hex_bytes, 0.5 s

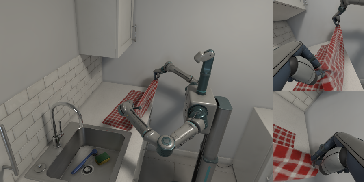R 231 782 1767, -7 98 19, -71 -18 68, 0, tips 17 43 123, 26 49 119, 7 49 124, -8 28 65, -17 31 56. L 19 790 1207, 30 86 43, 16 39 -90, 0, tips 14 -40 123, 18 -51 120, 6 -50 124, -8 -29 64, -17 -31 56. Camera 1881, 2 47 88, 100 -5 0

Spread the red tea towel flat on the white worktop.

6E94AFAC5A6E7B085EFFF8008008008008008008008008008008008008008008009E2AAAB645AA9B699DFF7800800800800800800800800800800800800800800800
